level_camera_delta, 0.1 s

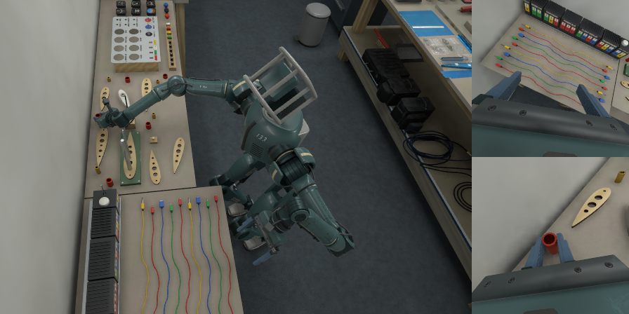R -545 1319 1129, -70 53 48, 57 0 82, 26. L 155 1052 398, -61 74 -28, -42 0 91, 110. Base. Camera 1357, 9 81 58, 99 -11 0

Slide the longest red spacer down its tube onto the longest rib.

R507471490500494500492 B500500500
